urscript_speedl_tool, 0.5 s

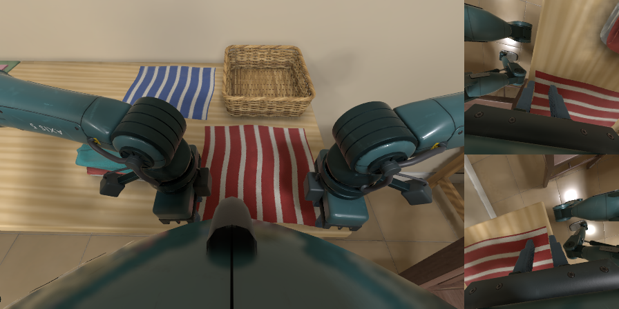R 163 380 163, 7 100 3, -11 4 -99, 29. L -69 379 173, 9 100 4, 1 -4 100, 28. Base. Head 0 52. Camera 424, 0 79 62, 100 0 0

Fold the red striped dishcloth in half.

speedl(in_tool([0.002, 0.008, 0.043, 0.02, 0.02, 0.03]), a=5) # right
rq_move(189) # right
speedl(in_tool([0.004, -0.012, 0.044, -0.01, 0.05, -0.09]), a=5) # left
rq_move(191) # left
set_base([0.000, 0.000, 0.000])
set_head([0.00, 0.00])
